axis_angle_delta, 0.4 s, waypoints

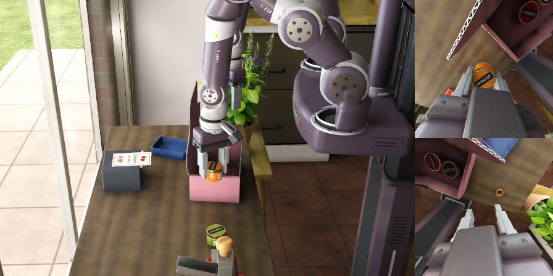R 332 -216 182, -1 0 -100, 57 -82 -1, 50. L 358 147 151, 0 0 -100, -85 -53 0, 47. Base. Camera 268 1317 871, 8 -88 -47, -100 -9 0

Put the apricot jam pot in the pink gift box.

right position: 0.0 -0.1 0.0
left position: -0.5 -12.1 -1.7; rotation: 0.00 0.01 -1.00 21.5; gripper: 3.6
base: 0.0 0.0 0.0
